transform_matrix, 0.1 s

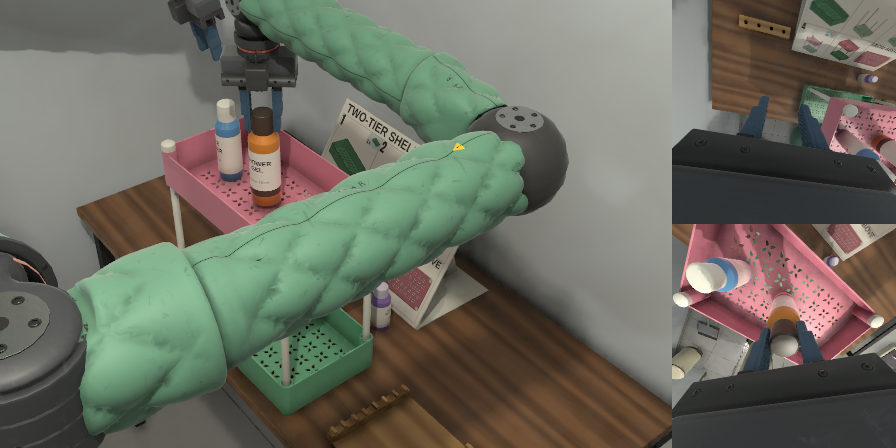R 641 226 1186, 0 0 -100, 75 -67 0, 34. L 732 525 1173, 22 -1 -98, -5 -100 0, 40. Base. Camera -27 -769 1879, 51 62 -60, 78 -63 0
right matrix: 0.665 0.747 0.004 0.641 0.747 -0.665 0.001 0.226 0.004 0.002 -1.000 1.186; gripper: 0.034
left matrix: 0.974 -0.054 0.220 0.732 -0.053 -0.999 -0.013 0.525 0.220 0.001 -0.976 1.173; gripper: 0.040
base: 0.000 0.000 0.000

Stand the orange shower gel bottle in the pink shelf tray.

right matrix: 0.665 0.747 0.004 0.641 0.747 -0.665 0.001 0.226 0.003 0.002 -1.000 1.183; gripper: 0.024
